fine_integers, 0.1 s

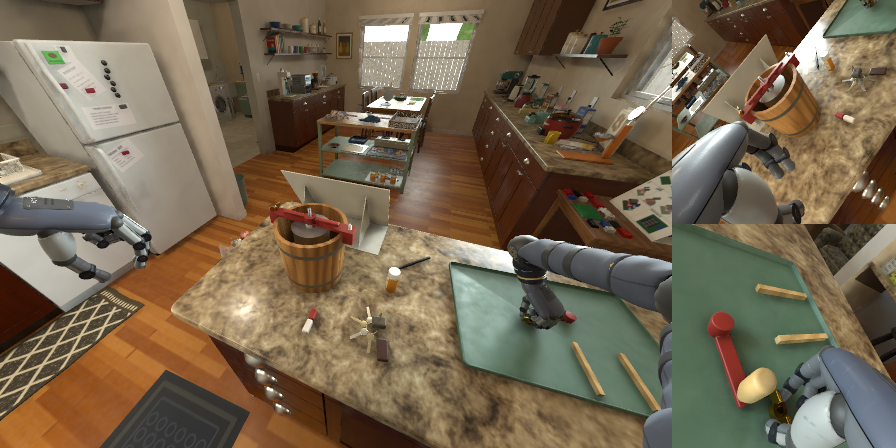R 407 -607 909, 0 0 -100, -94 -35 0, 10, tips 15 29 125, 15 65 125, 6 43 75, -10 40 66, -22 39 60. L 418 300 1244, 0 0 -100, -62 78 0, 30, tips 15 -24 124, 24 -69 125, 6 -69 125, -10 -40 66, -21 -39 59. Base. Camera 136 -11 1515, 79 -10 -61, -12 -99 0
40706,-60729,90907,-25756,17911,25,1002,1514,2915,12467,1549,6523,12518,637,4311,7457,-964,3993,6644,-2159,3900,5987,41842,30010,124429,-10300,29651,-21,2955,1497,-2439,12435,2367,-6900,12524,635,-6887,12513,-961,-3969,6637,-2150,-3915,5930,0,0,0

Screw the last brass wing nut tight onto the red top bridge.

40682,-60742,90872,-25757,17921,40,382,1516,3419,12414,1549,6149,12516,629,4327,7498,-967,4007,6647,-2140,3905,5990,41837,29998,124434,-10300,29650,-27,2910,1525,-2515,12425,2369,-6896,12526,546,-6841,12435,-967,-4018,6687,-2143,-3917,5930,-12,0,1
